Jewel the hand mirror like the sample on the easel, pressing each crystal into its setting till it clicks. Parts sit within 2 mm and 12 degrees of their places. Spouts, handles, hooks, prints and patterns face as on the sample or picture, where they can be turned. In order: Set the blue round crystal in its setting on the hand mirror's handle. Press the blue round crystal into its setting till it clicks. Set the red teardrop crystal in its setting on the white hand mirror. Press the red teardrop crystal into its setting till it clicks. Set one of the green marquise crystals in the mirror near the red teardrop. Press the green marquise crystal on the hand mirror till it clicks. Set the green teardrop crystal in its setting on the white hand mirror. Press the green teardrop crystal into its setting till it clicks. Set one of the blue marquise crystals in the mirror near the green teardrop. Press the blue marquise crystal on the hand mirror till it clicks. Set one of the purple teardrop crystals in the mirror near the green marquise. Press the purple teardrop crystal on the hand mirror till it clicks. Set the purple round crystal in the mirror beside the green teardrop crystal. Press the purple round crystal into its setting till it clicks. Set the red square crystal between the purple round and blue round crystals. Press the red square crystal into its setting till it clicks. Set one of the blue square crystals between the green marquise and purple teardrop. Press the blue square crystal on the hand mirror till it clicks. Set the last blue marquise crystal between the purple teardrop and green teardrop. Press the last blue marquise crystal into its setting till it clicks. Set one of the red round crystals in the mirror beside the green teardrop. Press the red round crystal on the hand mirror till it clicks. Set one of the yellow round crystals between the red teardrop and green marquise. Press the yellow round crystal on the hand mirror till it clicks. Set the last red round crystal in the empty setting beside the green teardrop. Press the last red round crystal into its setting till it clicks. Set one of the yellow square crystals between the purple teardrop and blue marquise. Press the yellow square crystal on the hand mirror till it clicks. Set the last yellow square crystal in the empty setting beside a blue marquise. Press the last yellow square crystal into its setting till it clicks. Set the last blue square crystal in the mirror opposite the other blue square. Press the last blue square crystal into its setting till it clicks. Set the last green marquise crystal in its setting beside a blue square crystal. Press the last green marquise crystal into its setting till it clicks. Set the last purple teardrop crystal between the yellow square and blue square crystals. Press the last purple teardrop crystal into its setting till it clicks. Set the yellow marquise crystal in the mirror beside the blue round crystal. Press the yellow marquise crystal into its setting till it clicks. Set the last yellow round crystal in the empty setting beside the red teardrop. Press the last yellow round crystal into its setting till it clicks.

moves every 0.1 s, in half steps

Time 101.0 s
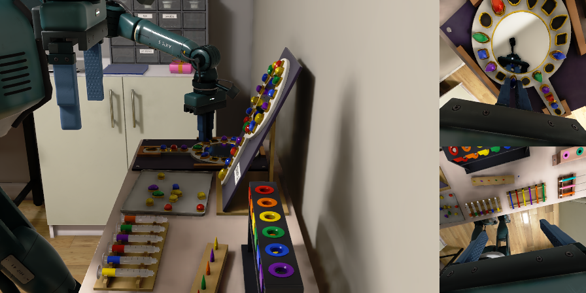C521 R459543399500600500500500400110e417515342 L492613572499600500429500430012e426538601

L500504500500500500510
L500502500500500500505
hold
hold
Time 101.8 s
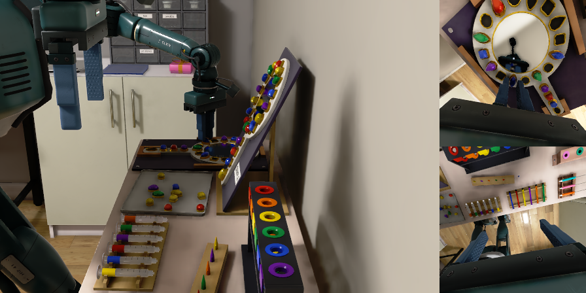C521 R459543398500600500500500400110e417515342 L492612572500600500429500430017e426538601

hold
hold
L500500500500500500483
hold
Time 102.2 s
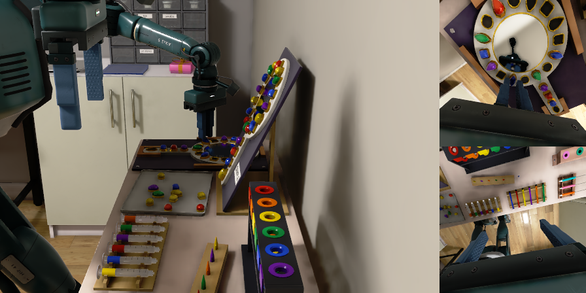C521 R459543399500600500500500400110e417515342 L492611572500600500429500430010e426538601

hold
hold
L500502500
L500510502
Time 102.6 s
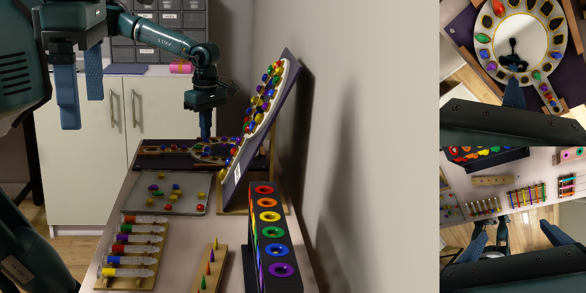C521 R459543398500600500500500400110e417515342 L492612572500600500429500430000e426538601

L498518502
L496522501
L493530503
L493534505
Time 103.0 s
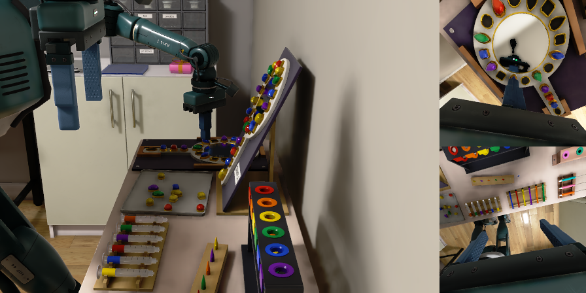C521 R459543398500600500500500400110e417515342 L492612572501600500429501430000e426538601

L491538504
hold
L491538504501500504500
hold
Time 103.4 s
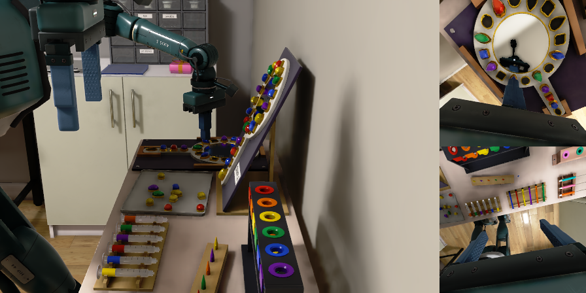C521 R458543398500600500500500400110e417515342 L492612572502600500429502430000e425538601

hold
L493526503
L498514502
L498508500
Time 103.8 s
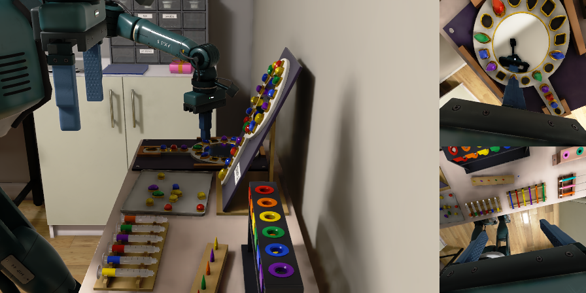C521 R459543398500600500500500400110e417515342 L492612572500600501429501430000e426538601

L500500500
L500490500
L499480496500500500522
L495478483500502500500
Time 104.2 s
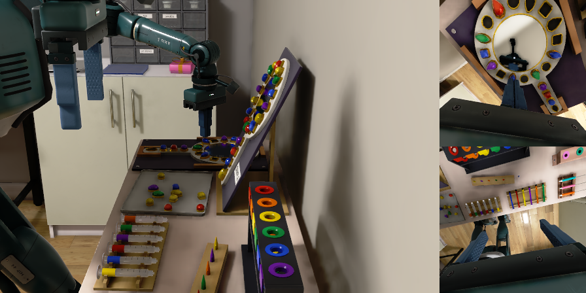C521 R459543399500600500500500400110e417515342 L492610571500600501429500430005e426538601

L493482464e509488498
L490490437500504500500
L485498413500506500500
L480502398500506500500
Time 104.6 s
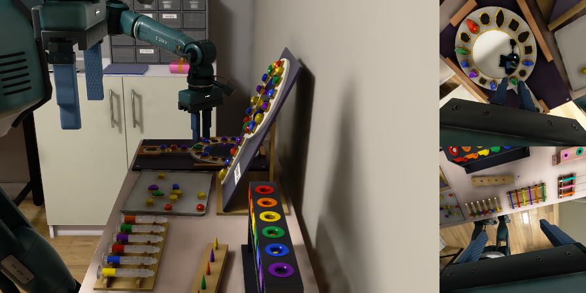C521 R459543398500600500500500400110e417515342 L489608556500600501426501432022e429536599

L478500389500506500500
L477500383500506500500
L477500383498508500500e564500458
L477500383498508502500e567500450
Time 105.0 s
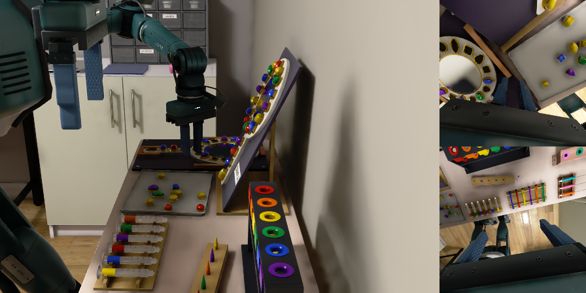C521 R459543398500600500500500400110e417515342 L485608531500600501423501436022e442537592

L478500385500506500500e572504439
L477502383500506500500e571506433
L477500383498506500500e569504422
L477500383498506500500
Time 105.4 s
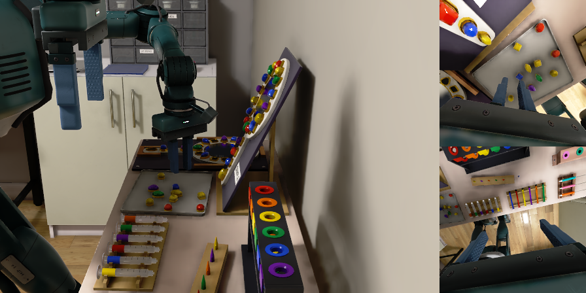C521 R459543398500600500500500400110e417515342 L480608505501600501420501440022e457538577

L478502387500506500500
L482510398500506502500
L485520415498504500500
L487522442498504500500
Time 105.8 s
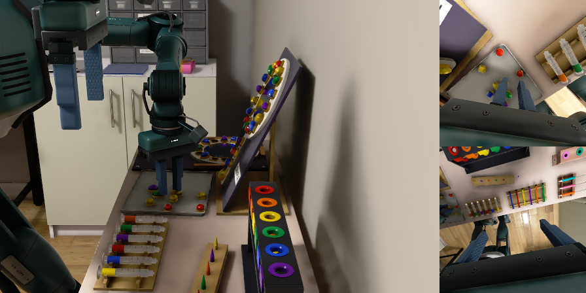C521 R459543398500600500500500400110e417515342 L476611484500600501418501443022e468541558

L493518466
L497510483
hold
hold
hold
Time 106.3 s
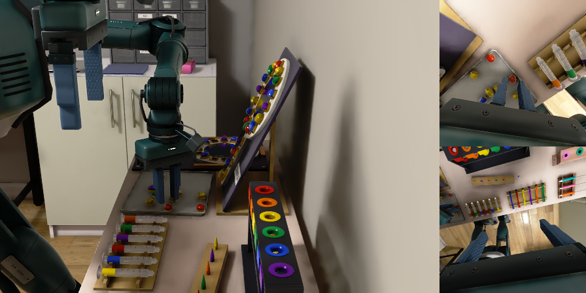C521 R459543399500600500500500400110e417515342 L476613481500600500417500444022e470543554

hold
hold
L502502502
hold
L500500502
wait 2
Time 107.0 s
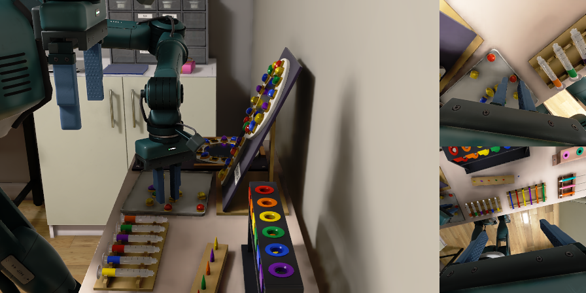C521 R459543398500600500500500400110e417515342 L476613481500600500417500444022e469543554

L500510498
L500520498
L500518498
L500512498
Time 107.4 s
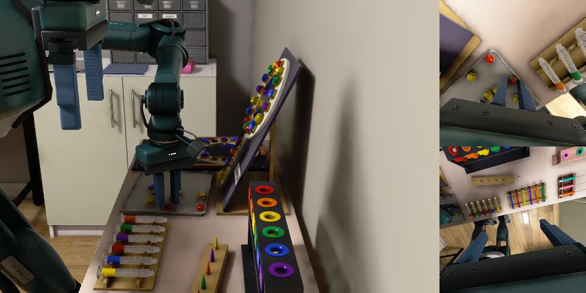C521 R459543398500600500500500400110e417515342 L476616481500600501417501444022e470545553

L500508500
hold
L500502500
L500500500500500500478
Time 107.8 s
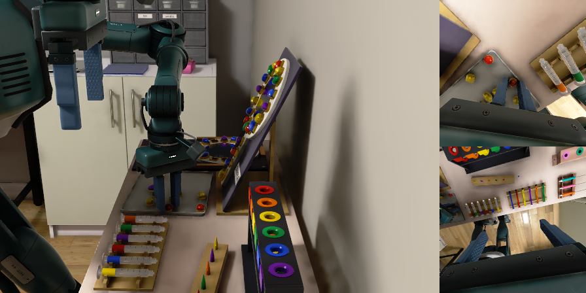C521 R459543399500600500500500400110e417515342 L476617481500600500417500444022e469545553

L500500500
hold
hold
L500498500
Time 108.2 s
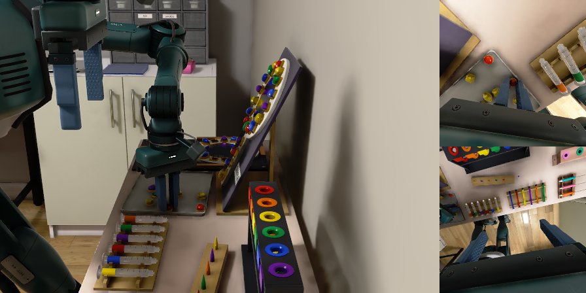C521 R459543399500600500500500400110e417515342 L476617481500600500417500444015e469545553

L500488500
L500478502500502500500
L503470517500504500500
L505466534500508500500
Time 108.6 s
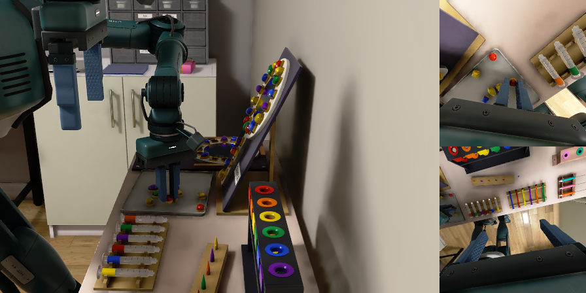C521 R459543398500600500500500400110e417515342 L476611483501600500416501446015e469543555

L511472557500512500500
L515482578500516500500
L520490594500518500500
L522498604502518500500e448484583
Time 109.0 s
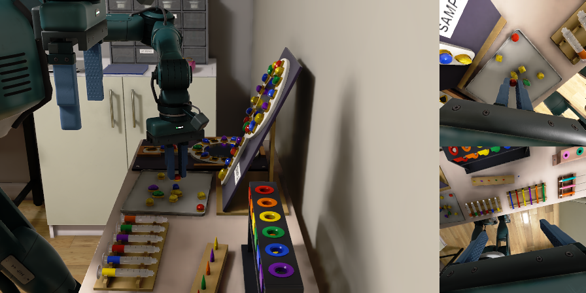C521 R459543399500600500500500400110e417515342 L479608501500600500410500457015e462539570

L519502606502518500500e443484580
L521502608500518500500e438488573
L521500606500518500500
L519498606502518500500
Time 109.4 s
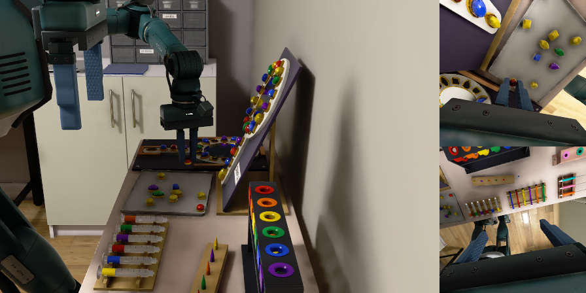C521 R459543399500600500500500400110e417515342 L484608525500600500405500469015e448537587

L519500606502518500500
L522502604500518500500
L520506594500518500500
L515510577502514500500
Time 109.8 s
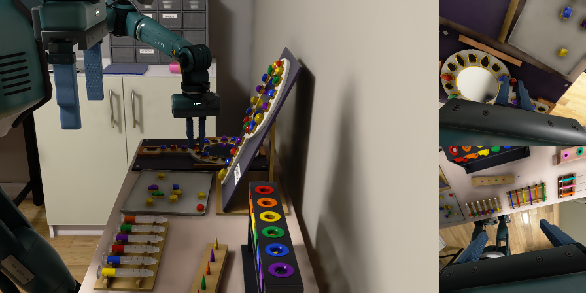C521 R459543399500600500500500400110e417515342 L488609547500600500402500482015e435537596

L510510553502510500500
L506508532500506500500
L503506517500504500500
hold
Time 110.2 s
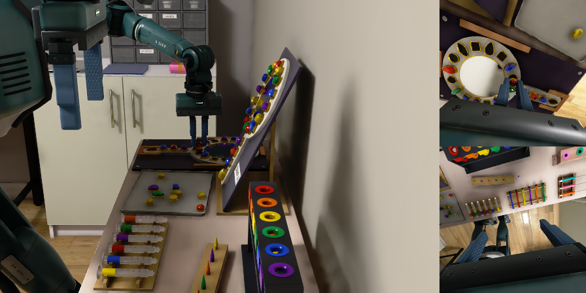C521 R459543399500600500500500400110e417515342 L489610553500600500401500486015e432537598

hold
hold
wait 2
L501498496
hold
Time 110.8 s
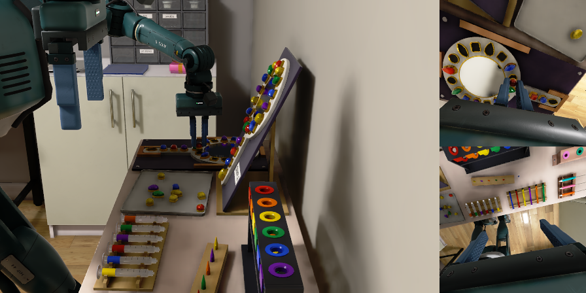C521 R459543399500600500500500400110e417515342 L489610553500600500401500486015e432537598

hold
hold
L500510502
L500518502
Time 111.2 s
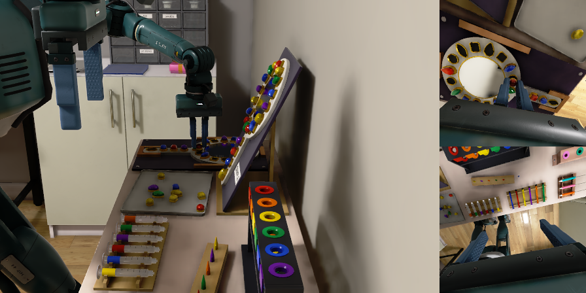C521 R459543398500600500500500400110e417515342 L489612553500600500401500486015e432537598

L498518502
L500512500
L500508500
L500504500500500498510
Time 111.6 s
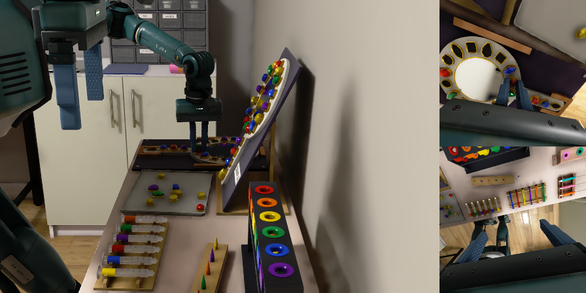C521 R459543398500600500500500400110e417515342 L489614553500600500401500486015e433538598

L500502500500500498506
hold
L500500500
L500498500
L500490500
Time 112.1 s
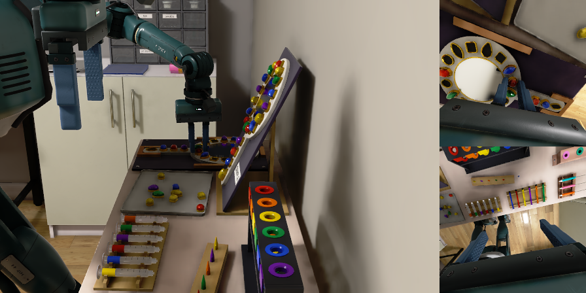C521 R459543398500600500500500400110e417515342 L488614553500600500401500486021e432538598

L500484500e500490500
L500488500e502486500
L500494500e500492500
Le500500500
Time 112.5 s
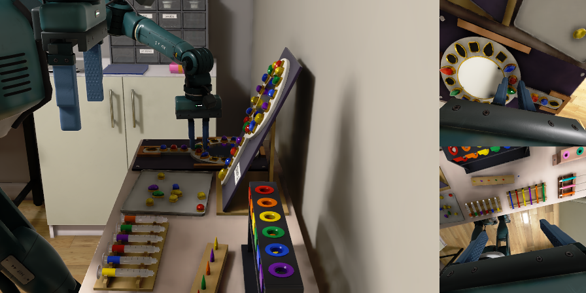C521 R459543398500600500500500400110e417516342 L489611553501600500401501486021e432537598

hold
hold
L500500498500500500479
hold
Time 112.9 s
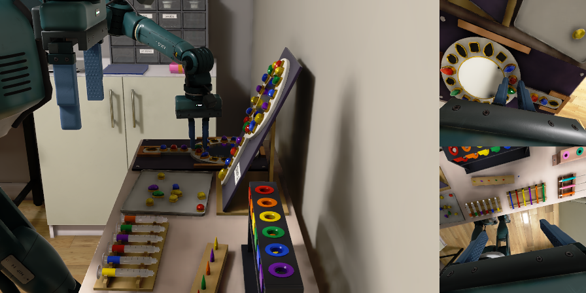C521 R459543399500600500500500400110e417515342 L488611553500600500401500486015e432537598

L500500500
hold
hold
hold
hold
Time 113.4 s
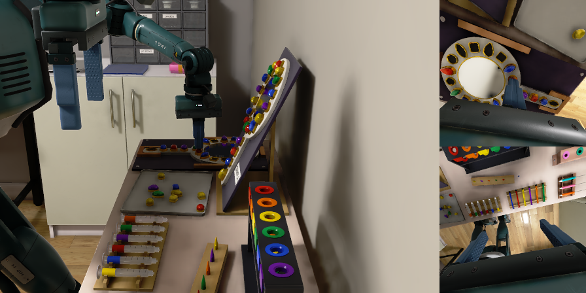C521 R459543398500600500500500400110e417515342 L488611553500600500401500486000e432537598

L498508502
L498518502
L498520502
L495526503
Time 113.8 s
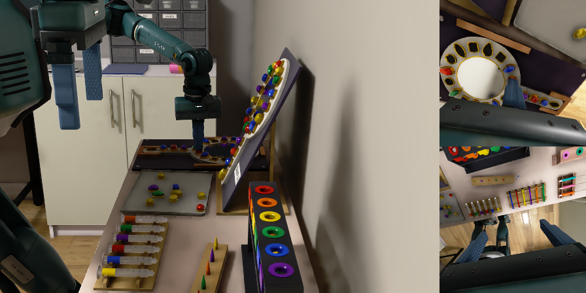C521 R459543398500600500500500400110e417515342 L488612553501600500401501486000e432537598

L493530503
L493534503
hold
hold
L495524503
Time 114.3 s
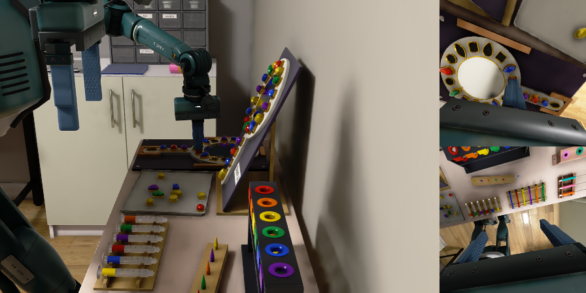C521 R458543398500600500500500400110e417515342 L488612553502600500401502486000e432537598

L498514502
L498508500
L500502500
L500490500
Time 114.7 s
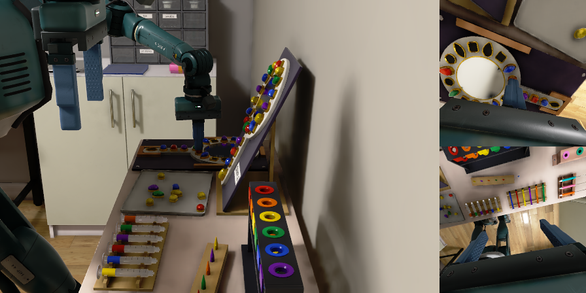C521 R459543398500600500500500400110e417515342 L488612553501600500401501486000e432537598

L498480498500500500522
L491478484
L482482470
L468490449
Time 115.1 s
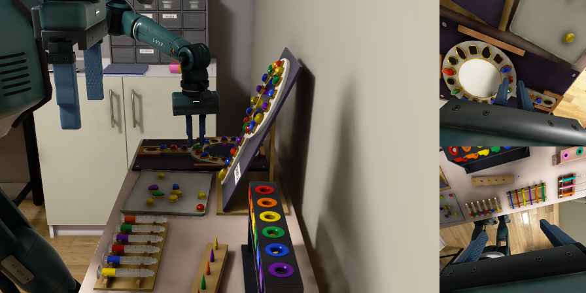C521 R459543399500600500500500400110e417515342 L486608549501600500401501486022e432536598

L455498430500498502500
L445502417
L443504411
L445512417e542504474
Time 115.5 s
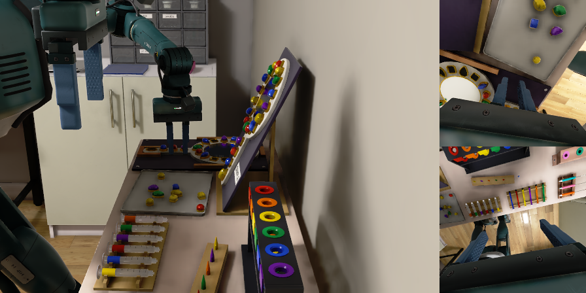C521 R459543399500600500500500400110e417515342 L475608532500600501401500485022e438537595

L455520432
L471520453
L480518469
L491510486
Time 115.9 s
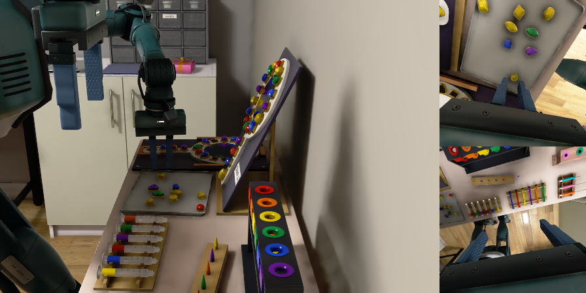C521 R459543398500600500500500400110e417515342 L468612521500600501401500485022e445539589

hold
hold
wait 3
L500502502
hold
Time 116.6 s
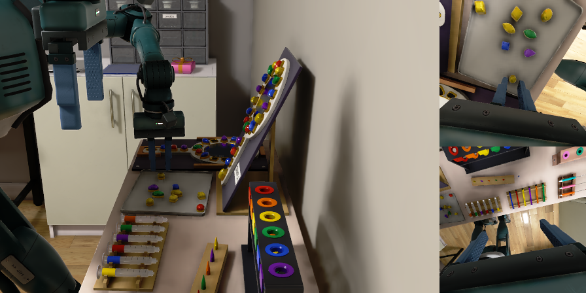C521 R459543398500600500500500400110e417515342 L468613520500600500401500485022e445540589

hold
hold
L500510498
L500518498
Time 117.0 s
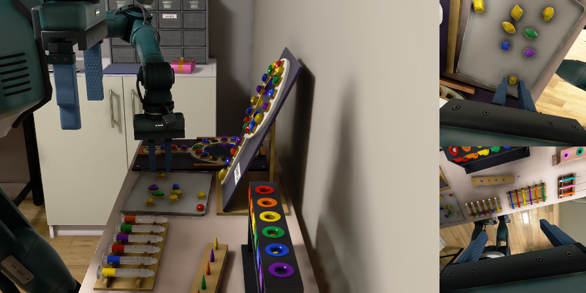C521 R459543398500600500500500400110e417515342 L468614520500600500401500485022e445540589

L500516500
L500512500
L500508500
L500504500
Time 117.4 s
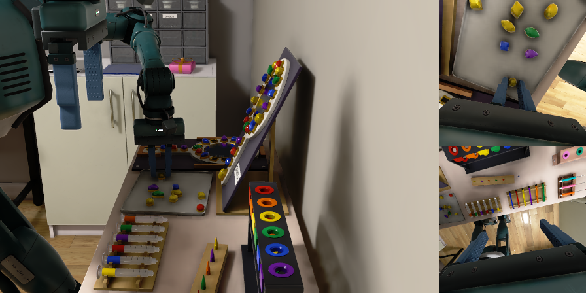C521 R459543398500600500500500400110e417515342 L468617520500600500401500485022e446541589

hold
L500500500500500500478
hold
hold
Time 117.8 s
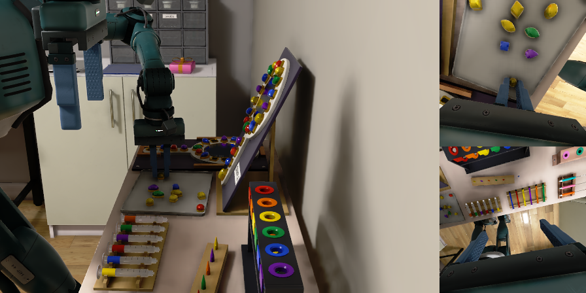C521 R459543398500600500500500400110e417515342 L468617520500600500401500485015e446541589

hold
L500498500
L500488500
L502478502
L512470511
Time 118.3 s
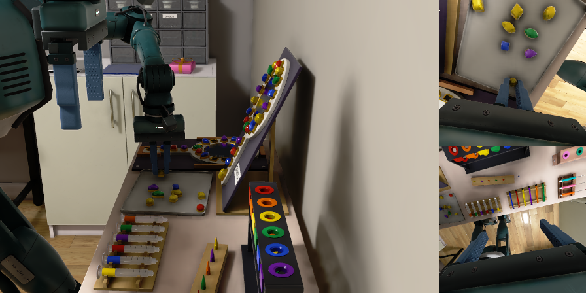C521 R459543398500600500500500400110e417515342 L468614520500600500401500485015e445540589

L526466522
L545472538
L559482551
L572492559
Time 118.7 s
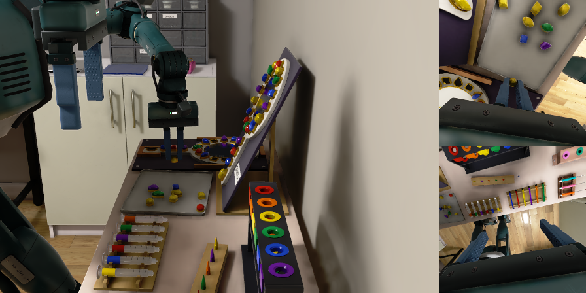C521 R459543398500600500500500400110e417515342 L477608528500600500401500485015e442537592

L577498565e490488508
L578500567
L582500570
L580502569
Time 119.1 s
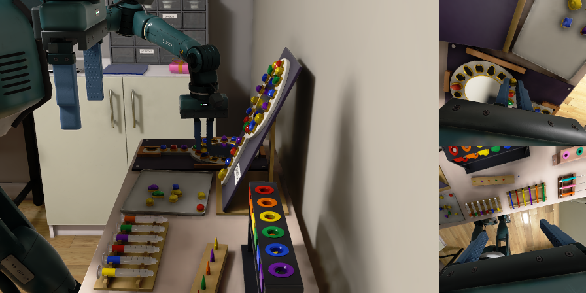C521 R459543398500600500500500400110e417515342 L494608543499600500401499485015e441536593

L580500567
L580500567
L578502567
L570506559
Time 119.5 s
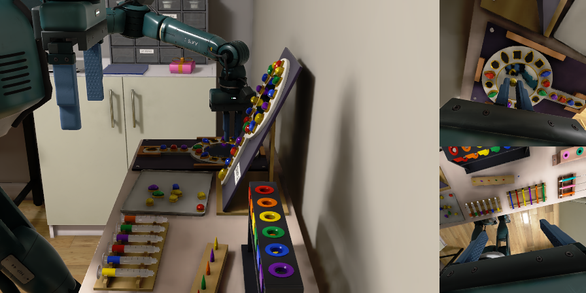C521 R459543398500600500500500400110e417515342 L511608558499600500401499485015e445537589

L559510551
L542510535
L525508519
L511506508
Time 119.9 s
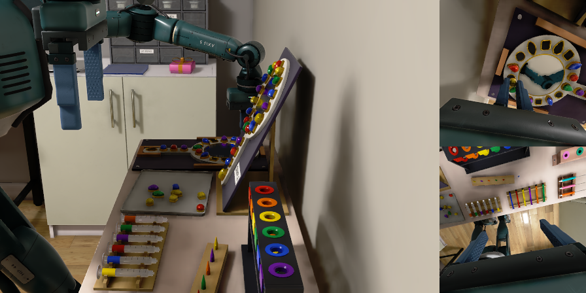C521 R459543399500600500500500400110e417515342 L521610566500600500401499485015e450539585

hold
hold
hold
L500508500500502500500
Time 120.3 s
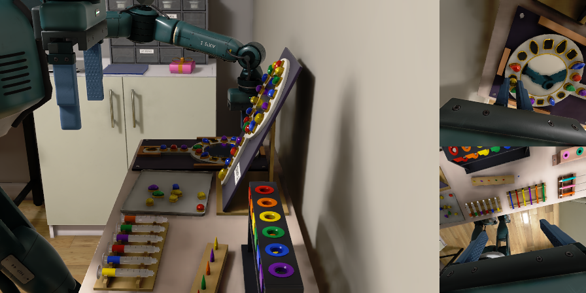C521 R459543398500600500500500400110e417515342 L521610567500600500401500486015e450539585

L500514500
L500516500
L502512500
L500508500
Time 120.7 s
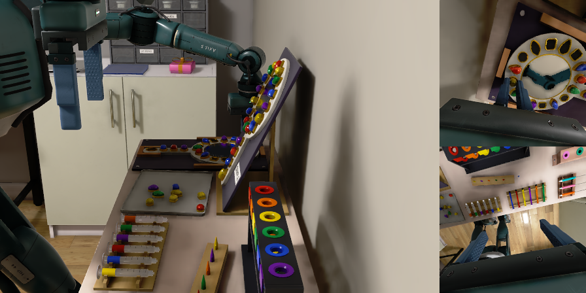C521 R459543398500600500500500400110e417515342 L521613567500600500401500486015e451540584

L500504500500500500510
L500502500500500500506
hold
hold
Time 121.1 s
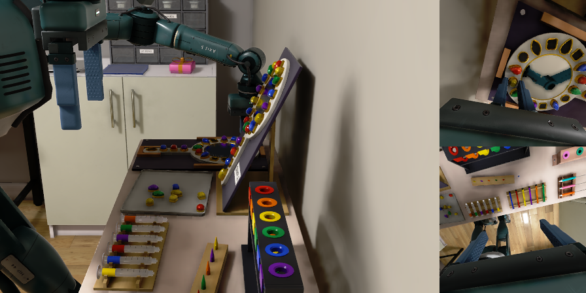C521 R459543399500600500500500400110e417515342 L521614567500600500401500486021e451541584

L500498500
L500492500
L500484500
L500486500
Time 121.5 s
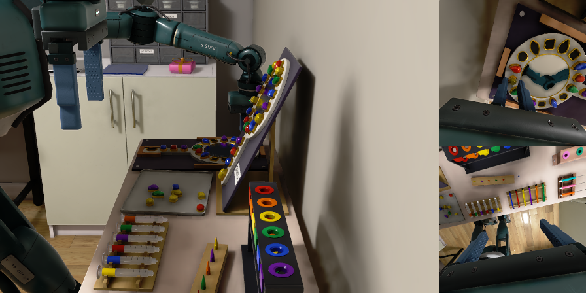C521 R459543398500600500500500400110e417515342 L521612567500600500401500486021e451540584

hold
L500498500
L500500500500500500479
L500500500
